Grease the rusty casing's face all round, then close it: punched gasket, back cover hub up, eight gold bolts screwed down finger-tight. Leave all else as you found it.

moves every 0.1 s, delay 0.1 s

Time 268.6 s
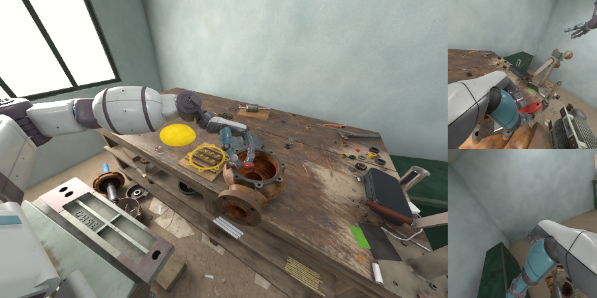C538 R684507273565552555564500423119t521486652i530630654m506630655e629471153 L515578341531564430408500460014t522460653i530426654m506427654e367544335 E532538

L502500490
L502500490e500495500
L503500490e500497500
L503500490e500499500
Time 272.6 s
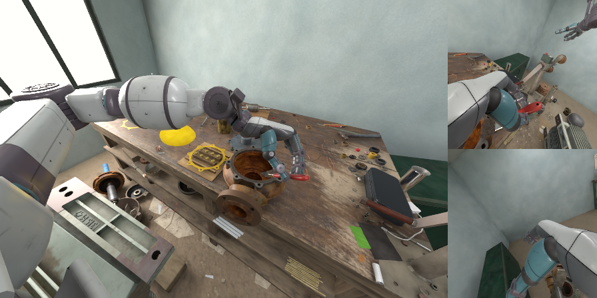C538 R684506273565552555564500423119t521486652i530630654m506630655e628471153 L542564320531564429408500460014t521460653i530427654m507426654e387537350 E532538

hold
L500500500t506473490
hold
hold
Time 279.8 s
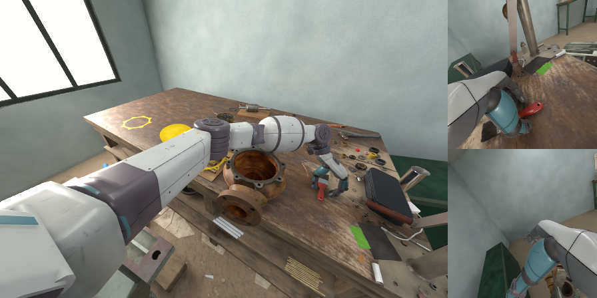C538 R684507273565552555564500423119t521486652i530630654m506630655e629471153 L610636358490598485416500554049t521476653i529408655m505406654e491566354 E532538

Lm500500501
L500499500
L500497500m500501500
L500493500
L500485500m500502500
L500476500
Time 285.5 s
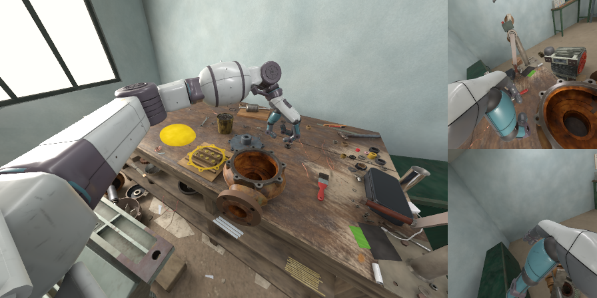C538 R684507273565552555564500423119t521486652i530630654m506630655e629472153 L552585384495599491416501554013t524466634i526420636m508445593e432543365 E532538

L448502524t500500499i500502499e461501493
L448501524501500500500t501497498i501505498m500500497e462499492
L448500524501501500500t500500499i500501500m500500501
L447500523502501500500t500498499i500502499m500501500
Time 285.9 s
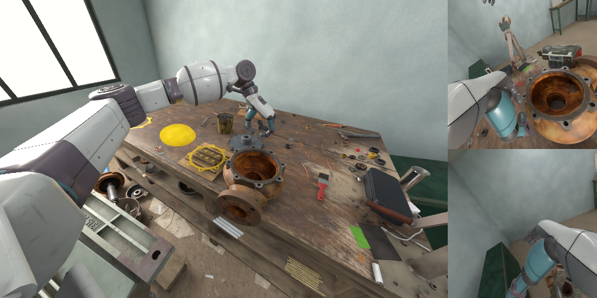C538 R684507273565552555564500423119t521486652i530630654m506630655e629472153 L530586394496600492416501554009t524464632i527423634m508445591e416543361 E532538

L448501523t499500501i499497501m500500502
L448501523501500500500t500499501e470499490
L448501523501500499500t500500501e470497489
L448501524e471497488
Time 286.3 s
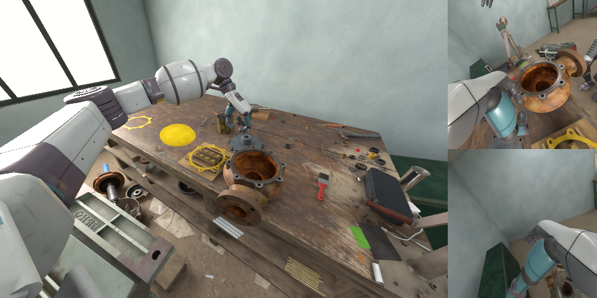C538 R684506273565552555564500423119t521486652i530630654m506630655e629472153 L509586403497600495416500555010t524463633i526421635m508446593e403543357 E532538

L448501524501500500500
L448501523501500500500
L448501524502500500500
L448502523e481498490
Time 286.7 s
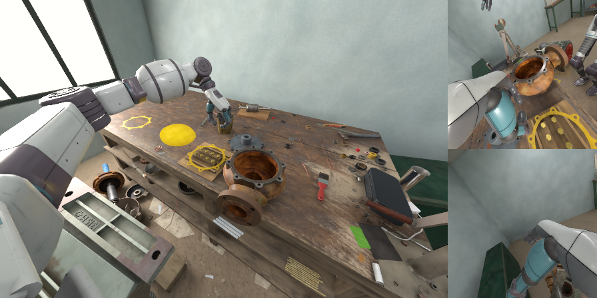C538 R684506273565552555564500423119t521486652i530630654m506630655e629472153 L488586412499600497416501555010t524463633i526420635m508445593e393543353 E532538

L448504523501500500500e484496492
L450507522501500500500
L458516519501501500500
L467523515
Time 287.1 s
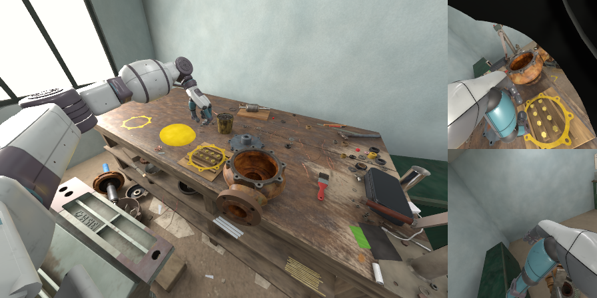C538 R684506273565552555564500423119t521486652i530630654m506630655e629471153 L467588421500600498416501555010t524463633i526420635m508445593e387543349 E532538

L477529511501500500500
L485531507
L492534504e499507499
L496535501
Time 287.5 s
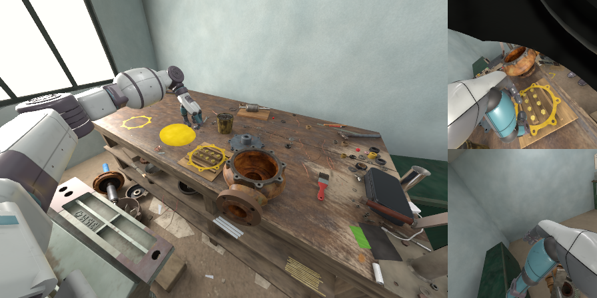C538 R684506273565552555564500423119t521486652i530630654m506630655e629471153 L458600425501600499416501555010t524463633i526420635m508445593e386547348 E532538

L499535501
L500537500
L501536500
L500535499
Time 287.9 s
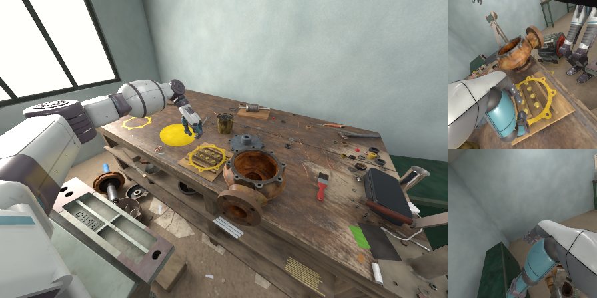C538 R684507273565552555564500423119t521486652i530630654m506630655e629471153 L457615426500600499416500555010t524463633i526420635m508445593e387552349 E532538

L500531500e503507501
L500525500
L500514500
hold
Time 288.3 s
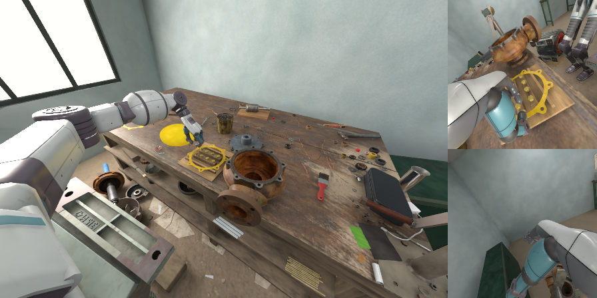C538 R684507273565552555564500423119t521486652i530630654m506630655e629471153 L457627426500600500416500555010t524463633i526420635m508445593e388555349 E532538

L500500500
hold
hold
hold
L499507500
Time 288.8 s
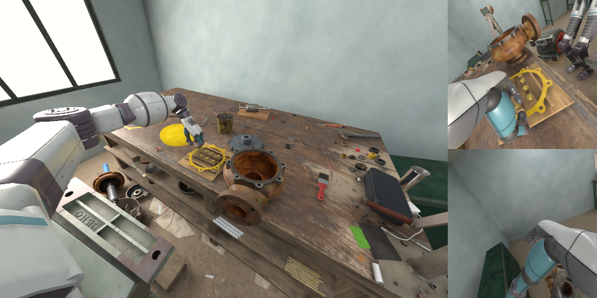C538 R684507273565552555564500423119t521486652i530630654m506630655e629471153 L457627426500600500416500555010t524463633i526420635m508445593e388555349 E532538

L498513500
L498517500
L499515500
L500513500
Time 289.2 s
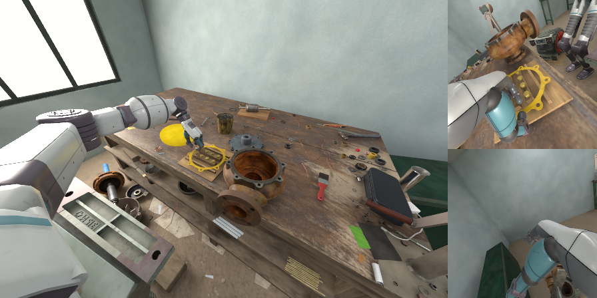C538 R684507273565552555564500423119t521486652i530630654m506630655e629471153 L457633426500600500416500555010t524463633i526420635m508445593e388557349 E532538

L500511500500499500500
L500507499
hold
L500500500
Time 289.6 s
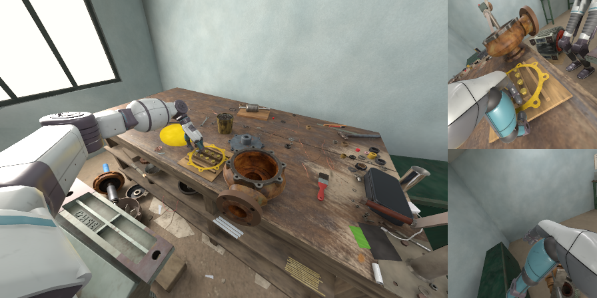C538 R684507273565552555564500423119t521486652i530630654m506630655e629471153 L456636425500600500416500554010t524463633i526420635m508445593e388558349 E532538

hold
hold
Lt500496500i500503500
Lt500495500i501505500
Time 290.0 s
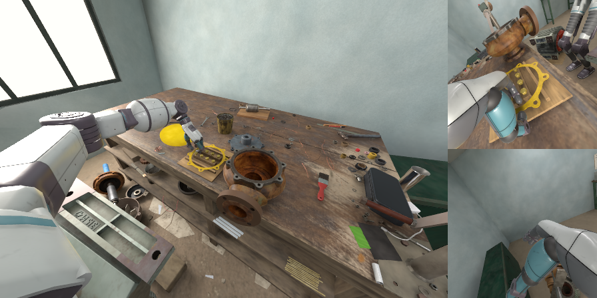C538 R684507273565552555564500423119t521486652i530630654m506630655e629471153 L457636425500600500416500554009t524463633i526421635m508445593e389558349 E532538

Lt500495500
Li501505500
Lt500498500i500505500
Lt500498500i500505500
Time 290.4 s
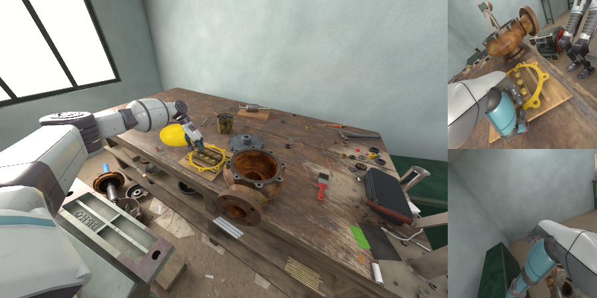C538 R684507273565552555564500423119t521486652i530630654m506630655e629471153 L457636425500600500416500554001t524458633i527427635m508445593e389558349 E532538

Lt500497500i500505500
Lt500496500i501505500
Lt500496500i501505500
Lt500500499i500501499
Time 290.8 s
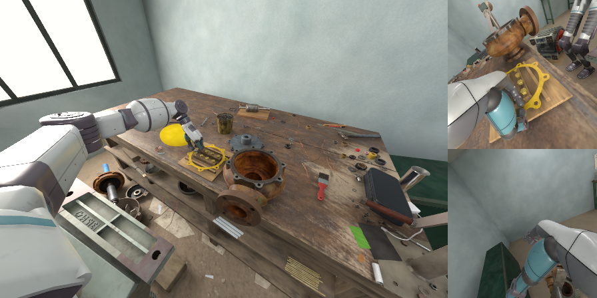C538 R684507273565552555564500423119t521486652i530630654m506630655e629471153 L457636425500600500416500554000t524455634i528432636m508445593e389558349 E532538

Lt500498498i500502498m500500497
Li500502498m500501496
L500498500t501496498i501504498
L500494500m500500496
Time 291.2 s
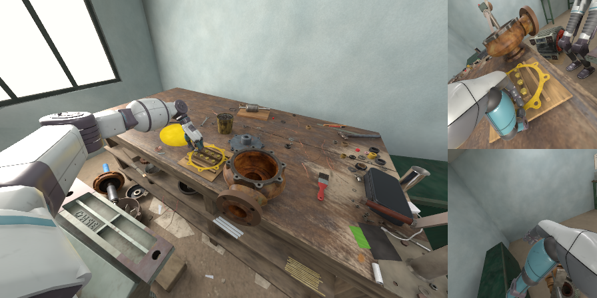C538 R684507273565552555564500423119t521486652i530630654m506630655e629471153 L457635425500600500416500554000t524455633i527432635m508446590e388558349 E532538

L500490501m500500496
L500487500m500500496
L500483500t500497499m500500496
L500478500e497489500
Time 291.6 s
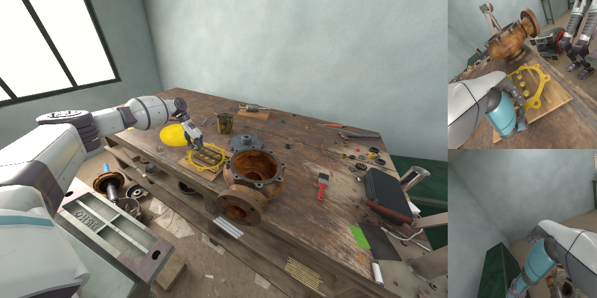C538 R684507273565552555564500423119t521486652i530630654m506630655e629471153 L456630425500600500416500554000t524455633i528432636m509446585e388556348 E532538

L500475500m500500497
L500475500m500499497
L499482500
hold
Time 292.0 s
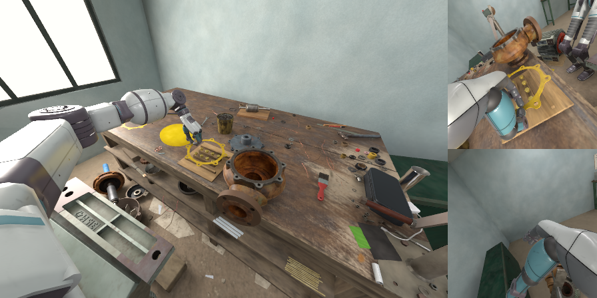C538 R684507273565552555564500423119t521486652i530630654m506630655e629471153 L456621426500600500416500554000t524455633i528432636m509445581e386553348 E532538

hold
hold
hold
L500491500
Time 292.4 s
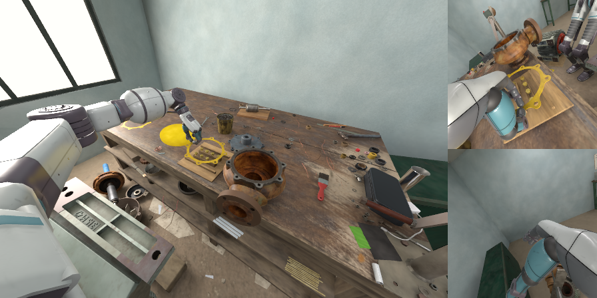C538 R684507273565552555564500423119t521486652i530630654m506630655e629471153 L456621425500600500416500554000t524455633i528432636m509445581e386553348 E532538

L500482500
L500468500
L500458500
L500449500e497483499
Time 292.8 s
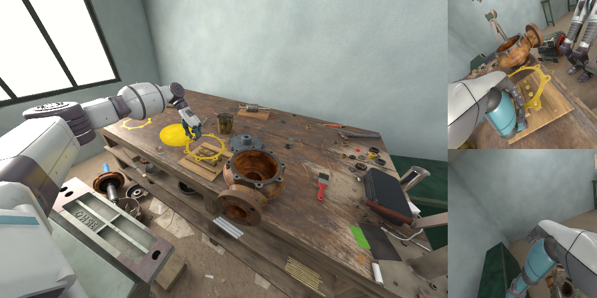C538 R684507273565552555564500423119t521486652i530630654m506630655e629471153 L456610425500600500416500554000t524455633i528432636m509445581e385550348 E532538

L500446500e500481502
L503445497e500483501
L508449492500499500500e499485501
L520466480500498500500
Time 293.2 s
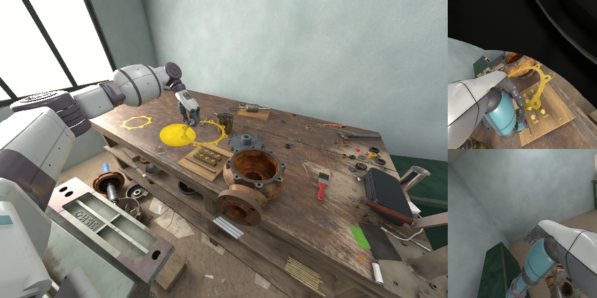C538 R684506273565552555564500423119t521486652i530630654m506630655e628471153 L458588424500600500416500554000t524455633i528432636m509445581e384542348 E532538

L531485468499497500500
L538498461499497500500
L540501460499496499500
L540502459499496498500e491499494
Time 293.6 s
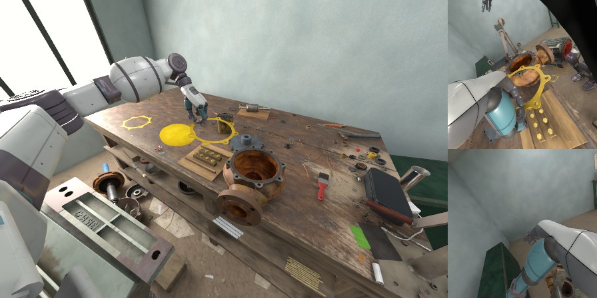C538 R684506273565552555564500423119t521486652i530630654m506630655e628471153 L472584410499600500413500550000t524455633i528432636m509445581e381542345 E532538

L540502459499496498500
L540501459499497498500
L540502459499497498500
L540502460499496498500e500500500
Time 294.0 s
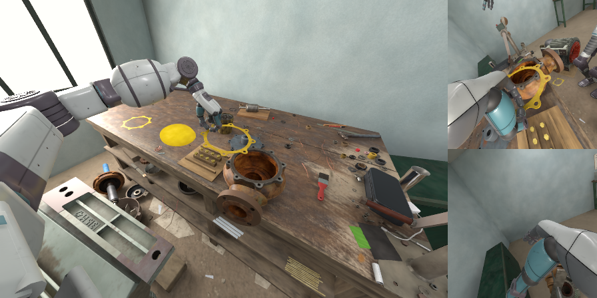C538 R684506273565552555564500423119t521486652i530630654m506630655e629471153 L488584394500600499411501546000t524455633i528432636m509445581e379542345 E532538

L540502460499496498500e503499502
L539502460499496498500e506500504
L537503462499497498500e508502505
L530507469499497498500e506502504
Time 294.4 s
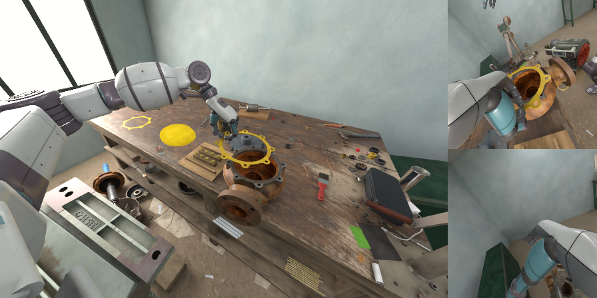C538 R684507273565553554564500423119t521486652i530630654m506630655e629471153 L504585378501600498409502541000t524455633i528432636m509445581e382542346 E532538

L523511478
L512516488
L505516495
L500511499
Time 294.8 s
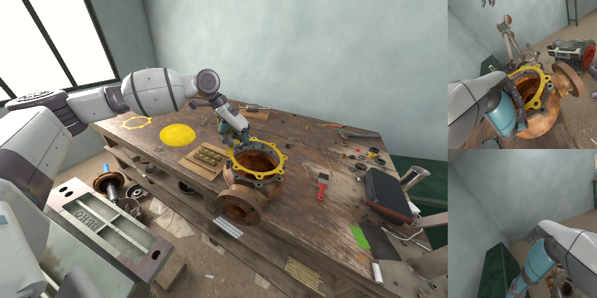C538 R684506273565552555564500423119t521486652i530630654m506630655e628471153 L510590372502600498408503539000t524455633i528432636m509445581e383544347 E532538

L500505500
hold
Lt501498500
hold
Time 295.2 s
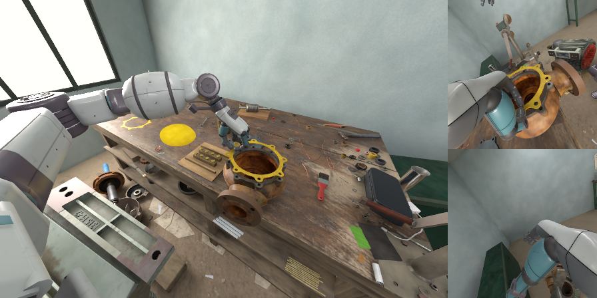C538 R684506273565552555564500423119t521486652i530630654m506630655e629471153 L510591372503600498408503539000t524455633i528432636m509445581e383544347 E532538

hold
L499505499500498500500
L499511499500497499500
L499514498500497499500
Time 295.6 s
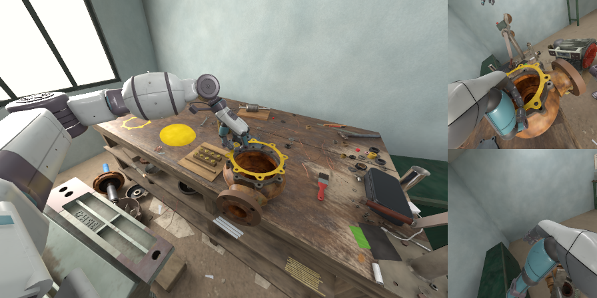C538 R684506273565552555564500423119t521486652i530630654m506630655e628471153 L510593372503600498407504537000t524455633i528432636m509445581e382545346 E532538

L499513499500497499500
L499511499
L500508500
hold
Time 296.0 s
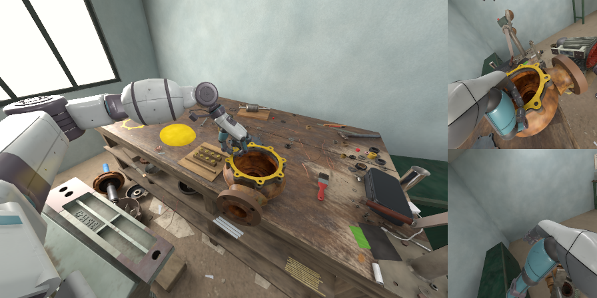C538 R684506273565552555564500423119t521486652i530630654m506630655e629471153 L510598372504600498406504535000t524455633i528432636m509445581e381546346 E532538

L500501500
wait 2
L500500500500500503500
L499500500501500505500
hold
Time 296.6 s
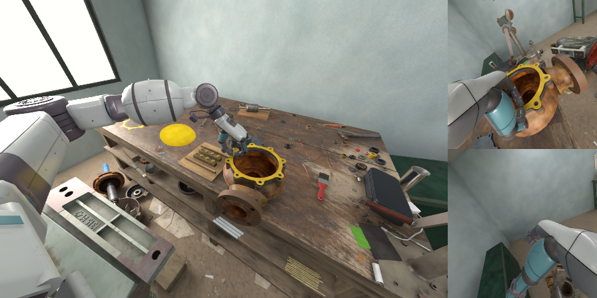C538 R684506273565552555564500423119t521486652i530630654m506630655e629471153 L510598372501600498406502535000t524455633i528432636m509445581e383546346 E532538

hold
hold
hold
L500503500
L501507500
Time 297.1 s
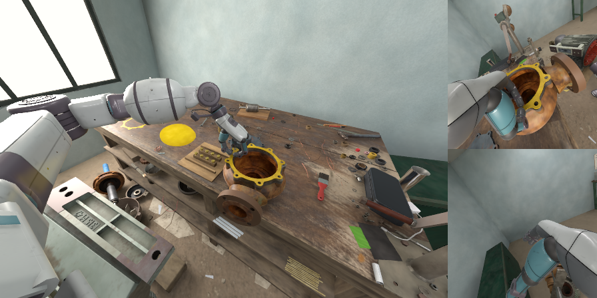C538 R684506273565552555564500423119t521486652i530630654m506630655e629471153 L509598372499600499406500535000t524455633i528432636m509445581e383546347 E532538

L501507500
L500504500
hold
hold
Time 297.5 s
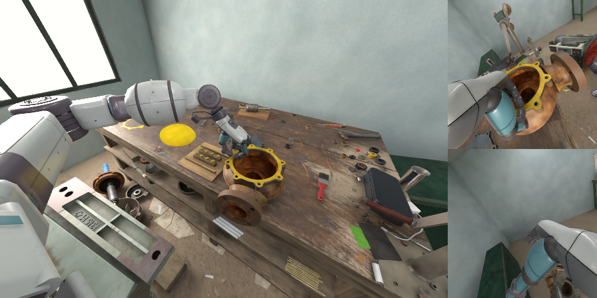C538 R684506273565552555564500423119t521486652i530630654m506630655e628471153 L509600372499600498406500535000t524455633i528432635m509445581e383546347 E532538

Lt501498499i500502499
Lt499500500i500501500
Lt500501500i500499500
hold
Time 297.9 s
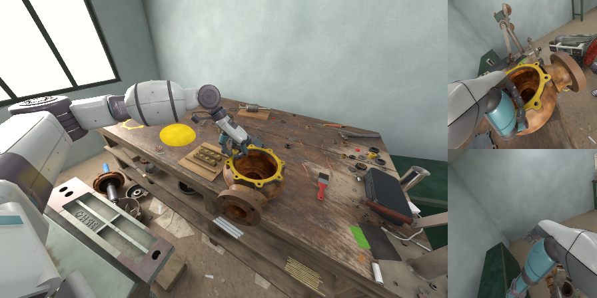C538 R684506273565552555564500423119t521486652i530630654m506630655e629471153 L509600372499600498406500535000t524455633i528432635m509445581e383546347 E532538

Lt500502500i500498500
Li500498500
Lt500506500i499493500m500500501
Lt500508500i498487500m500501506
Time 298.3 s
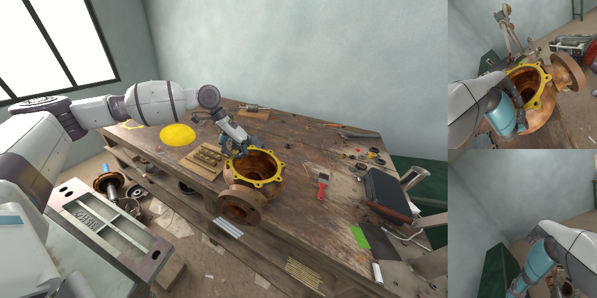C538 R684506273565552555564500423119t521486652i530630654m506630655e629471153 L509600372499600498406500535000t524458633i528430634m509445581e383547346 E532538

Lt500509500i497483500m500500507
Lt500505500i498486500m500500508
Li499496500m500500506
Li500503501m500500505
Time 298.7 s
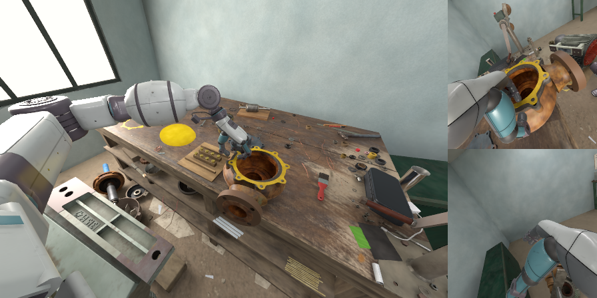C538 R684506273565552555564500423119t521486652i530630654m506630655e629471153 L509600372499600498406500535016t524466633i525413635m509445590e383547346 E532538

Lm500500503
Lt500499500i500503500
hold
Li500501500
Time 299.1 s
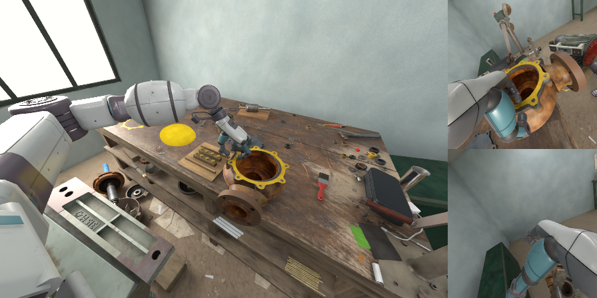C538 R684506273565552555564500423119t521486652i530630654m506630655e629471153 L509600372499600498406500535013t524465633i526418635m509445593e383547346 E532538

hold
L500501500
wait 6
L500499500
L500498500
L500495500
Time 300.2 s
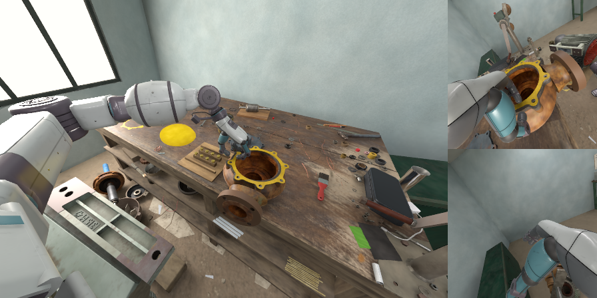C538 R684506273565552555564500423119t521486652i530630654m506630655e629471153 L509600372499600499406500535013t524465633i526418635m509445593e383547346 E532538

L500491500
L500485500e499492500
L500478500
L500472500
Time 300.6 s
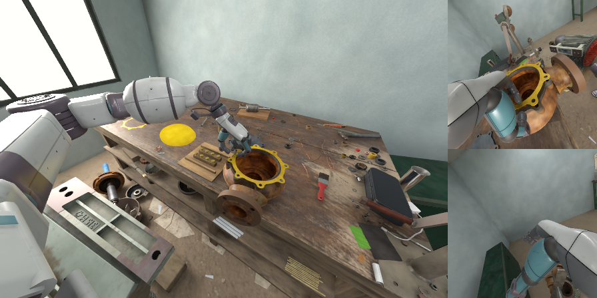C538 R684506273565552555564500423119t521486652i530630654m506630655e629471153 L509595372499600499406500535013t524465633i526418636m509445593e383544347 E532538

L500470500
L500474500500500501500
L500480500
L500489500
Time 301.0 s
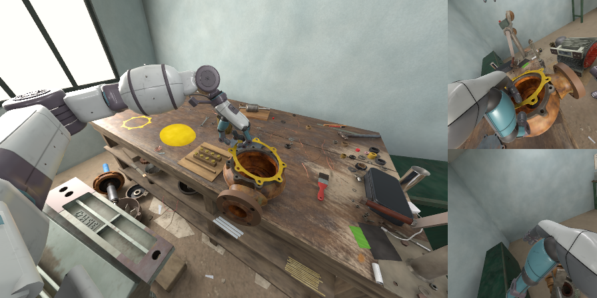C538 R684506273565552555564500423119t521486652i530630654m506630655e629471153 L509584372499600499406499535013t524465633i526418636m509445593e383542347 E532538

L500496500
hold
hold
L500505500
L499510500
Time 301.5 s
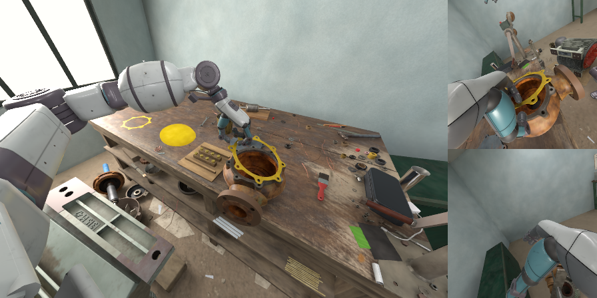C538 R684506273565552555564500423119t521486652i530630654m506630655e629471153 L509583372499600499406499535013t524465633i526418636m509445593e383542347 E532538

L498515501
L498515501
L499515501
L499515501e499501499
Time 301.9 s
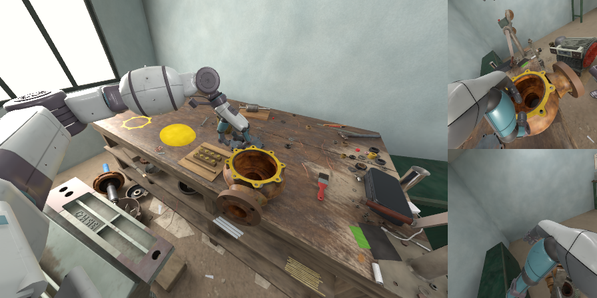C538 R684506273565552555564500423119t521486652i530630654m506630655e629471153 L509588372499600498406499535013t524465633i526418636m509445593e383544347 E532538

L499515500e498499499
L499514500e499501499
L499514500
L499512501
